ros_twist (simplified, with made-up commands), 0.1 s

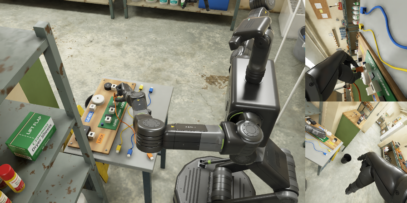R 283 -402 1271, 0 0 -100, 100 0 0, 72, tips 15 -12 123, 15 106 124, 6 44 74, -10 40 66, -21 39 60. L 611 -64 926, 82 -3 -57, -1 100 -6, 4, tips 16 -32 124, 17 -59 125, 6 -45 64, -10 -43 57, -22 -41 52. Base. Camera 219 808 1910, 15 -66 -74, -98 -22 -1

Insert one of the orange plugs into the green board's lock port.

right_twist: {linear: {x: 0.000, y: 0.000, z: 0.000}, angular: {x: 0.00, y: 0.00, z: 0.00}}
right_gripper: {position: 0.072}
right_thumb: {thumb_x: 0.000, thumb_y: 0.000, thumb_z: 0.000}
right_index: {index_x: 0.000, index_y: 0.000, index_z: 0.000}
right_middle: {middle_x: 0.000, middle_y: 0.000, middle_z: 0.000}
right_ring: {ring_x: 0.000, ring_y: 0.000, ring_z: 0.000}
right_little: {little_x: 0.000, little_y: 0.000, little_z: 0.000}
left_twist: {linear: {x: -0.010, y: 0.011, z: -0.011}, angular: {x: 0.34, y: 0.00, z: -0.34}}
left_gripper: {position: 0.000}
left_thumb: {thumb_x: 0.000, thumb_y: 0.000, thumb_z: 0.000}
left_index: {index_x: 0.000, index_y: 0.000, index_z: 0.000}
left_middle: {middle_x: 0.000, middle_y: 0.000, middle_z: 0.000}
left_ring: {ring_x: 0.000, ring_y: 0.000, ring_z: 0.000}
left_little: {little_x: -0.006, little_y: -0.010, little_z: -0.018}
cmd_vel: {linear: {x: 0.000, y: 0.000}, angular: {z: 0.00}}
